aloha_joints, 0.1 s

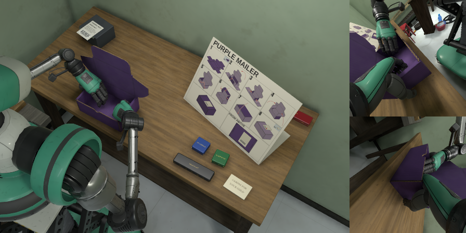R joints -1 23 -23 106 39 -48 -74, 442 -93 820, 56 -7 -83, 13 99 1, 15, tips 11 32 124, 21 62 124, 4 62 124, -12 64 120, -29 64 110. L joints 34 20 -36 70 71 -82 -83, 456 87 817, 0 -2 -100, 22 98 -2, 63, tips 15 -8 125, 21 -85 126, 4 -86 125, -13 -86 122, -27 -88 109. Torso joints 346. Base. Camera -241 -602 2103, 50 22 -84, 41 -91 0
[0.591, 0.350, -0.625, 1.223, 1.236, -1.426, -1.444, 0.65, 0.015, -0.008, 0.125, 0.021, -0.085, 0.126, 0.004, -0.086, 0.125, -0.013, -0.086, 0.122, -0.027, -0.088, 0.109, -0.011, 0.401, -0.399, 1.848, 0.687, -0.838, -1.295, 0.15, 0.011, 0.032, 0.124, 0.021, 0.062, 0.124, 0.004, 0.062, 0.124, -0.012, 0.064, 0.120, -0.029, 0.064, 0.110, 0.346, 0.000, 0.000, 0.000]

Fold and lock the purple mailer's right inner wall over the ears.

[0.594, 0.345, -0.634, 1.209, 1.223, -1.422, -1.444, 0.67, 0.015, -0.008, 0.125, 0.021, -0.085, 0.126, 0.003, -0.089, 0.126, -0.013, -0.086, 0.122, -0.027, -0.087, 0.109, -0.002, 0.399, -0.402, 1.850, 0.670, -0.862, -1.280, 0.21, 0.013, 0.029, 0.125, 0.021, 0.065, 0.125, 0.004, 0.065, 0.125, -0.012, 0.066, 0.121, -0.028, 0.069, 0.110, 0.346, 0.000, 0.000, 0.000]
